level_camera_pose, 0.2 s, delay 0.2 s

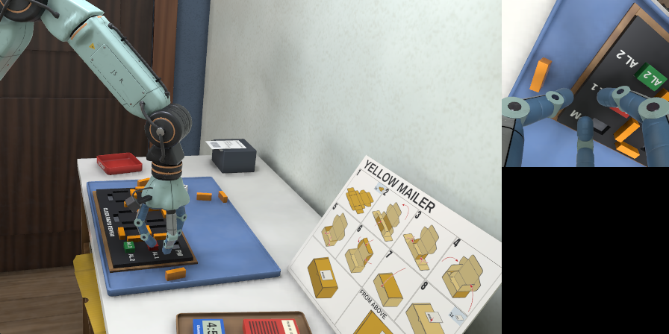R -126 548 972, 0 100 0, -42 0 91, 29, tips 0 -23 147, 20 11 146, -20 11 147. Base. Camera 1463, 4 35 94, 99 -10 0
R469637493500600500458500591029t500500500i500500500m500500500 B500500500

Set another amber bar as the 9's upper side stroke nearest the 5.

R476640482500600501452499588030i501501500m499500500
